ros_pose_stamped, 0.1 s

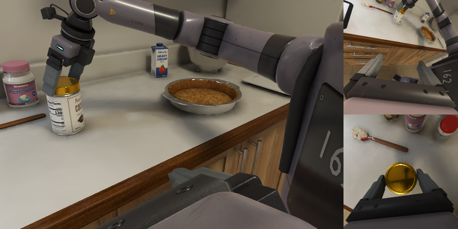R 573 -451 1042, 42 -8 -90, -20 -98 0, 84. L 308 45 1142, 23 -81 -54, -85 -44 29, 94. Camera 267 135 1261, 6 -90 -44, -100 -8 4
right_pose: {position: {x: 0.5730, y: -0.4508, z: 1.0415}, orientation: {x: 0.971, y: -0.096, z: 0.219, w: 0.021}}
right_gripper: {position: 0.0836}
left_pose: {position: {x: 0.3078, y: 0.0447, z: 1.1415}, orientation: {x: 0.783, y: -0.395, z: 0.326, w: 0.352}}
left_gripper: {position: 0.0940}

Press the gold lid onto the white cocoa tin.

right_pose: {position: {x: 0.5739, y: -0.4502, z: 1.0436}, orientation: {x: 0.972, y: -0.095, z: 0.215, w: 0.020}}
right_gripper: {position: 0.0710}
left_pose: {position: {x: 0.3090, y: 0.0443, z: 1.1413}, orientation: {x: 0.784, y: -0.395, z: 0.325, w: 0.352}}
